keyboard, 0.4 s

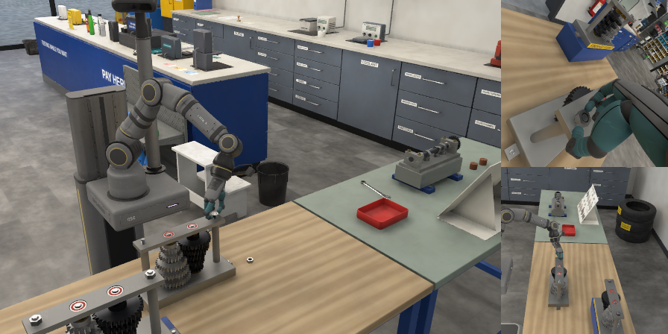R -105 725 1243, 0 100 1, -53 0 -85, 16, tips 14 20 90, 14 60 91, 6 37 60. Base. Camera 1733, 0 41 91, 100 0 0

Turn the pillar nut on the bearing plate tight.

> a1 f1 q43
